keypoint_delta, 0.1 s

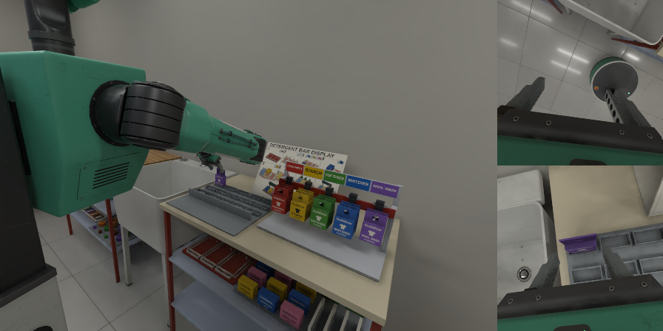R -153 365 1157, 34 82 47, 81 0 -59, 70. L -753 106 1043, 0 100 0, 92 0 -38, 110. Base. Camera 481, 2 28 96, 100 -6 0

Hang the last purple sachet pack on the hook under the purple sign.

R508520511 L500500500 B500500500
